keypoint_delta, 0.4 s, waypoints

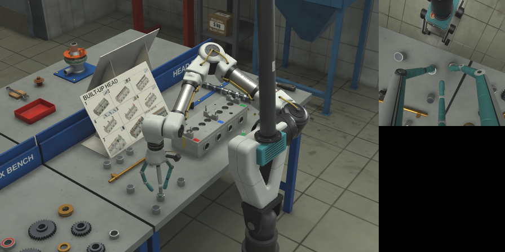R -135 1308 1570, 1 100 1, -74 1 -67, 43, tips 0 -28 199, 24 14 199, -24 14 200. Base. Camera 1388, -1 54 84, 100 2 0

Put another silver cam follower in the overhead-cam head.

R489521462493501498505499499t500500500i500500500m500500500 B500500500
